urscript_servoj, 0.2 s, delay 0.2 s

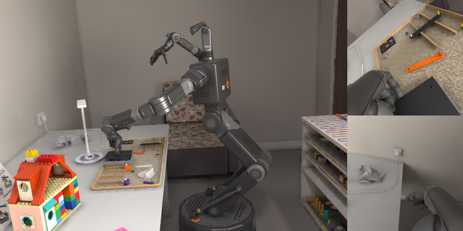R joints 105 61 -63 102 -82 83 -133, 461 -225 478, -5 41 -91, 99 12 0, 96, tips 15 -12 123, 21 106 124, 4 106 125, -13 107 122, -28 104 102. L joints 36 75 -50 70 121 -68 -89, 391 495 52, -3 0 -100, -38 93 2, 26, tips 16 -19 107, 16 -75 108, 7 -45 62, -10 -42 56, -22 -42 51. Torso joints 285. Base. Camera -648 1992 696, 41 -88 -24, -91 -40 -7
servoj([1.8350, 1.0657, -1.0990, 1.7858, -1.4285, 1.4424, -2.3167]) # right
rq_move(0) # right
set_thumb([0.015, -0.012, 0.123]) # right
set_index([0.021, 0.106, 0.124]) # right
set_middle([0.004, 0.106, 0.125]) # right
set_ring([-0.013, 0.107, 0.122]) # right
set_little([-0.028, 0.104, 0.102]) # right
servoj([0.6310, 1.3020, -0.8679, 1.2245, 2.1126, -1.1909, -1.5552]) # left
rq_move(185) # left
set_thumb([0.016, -0.019, 0.107]) # left
set_index([0.016, -0.075, 0.108]) # left
set_middle([0.007, -0.045, 0.062]) # left
set_ring([-0.010, -0.042, 0.056]) # left
set_little([-0.022, -0.042, 0.051]) # left
set_torso([0.285])
set_base([0.000, 0.000, 0.0000])

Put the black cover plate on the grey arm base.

servoj([0.6351, 1.2963, -0.8719, 1.2218, 2.0966, -1.1895, -1.5481]) # left
rq_move(226) # left
set_thumb([0.016, -0.026, 0.105]) # left
set_index([0.017, -0.066, 0.105]) # left
set_ring([-0.011, -0.042, 0.057]) # left
set_little([-0.021, -0.041, 0.052]) # left
